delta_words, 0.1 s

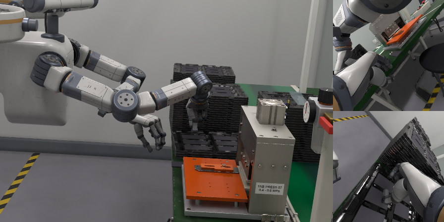R 128 572 1699, 8 100 -2, -7 2 100, 28, tips 16 17 108, 17 76 107, 6 44 65, -10 42 58, -22 41 53. L -4 601 1591, 40 88 -24, -75 47 47, 22, tips 15 -29 124, 23 -65 125, 6 -65 125, -10 -40 66, -21 -39 59. Camera 620, 2 29 96, 100 -6 0

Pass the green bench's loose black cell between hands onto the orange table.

R left 1 up 12 near 6 tipaway 0 open 3t500498500i500502500m500500506r500499506l501499504 L right 0 open 1t500500500i501500500m500500500r500500500l500500499
